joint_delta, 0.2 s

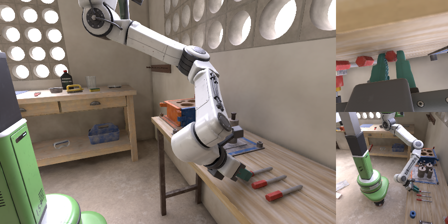R joints 25 68 113 84 -23 -96 55, 661 -415 20, 80 0 -60, 0 100 0, 17. Torso joints 495. Base. Camera 304 -742 335, 34 90 -27, 93 -36 -3

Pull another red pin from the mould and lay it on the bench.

R498501503505502502500514
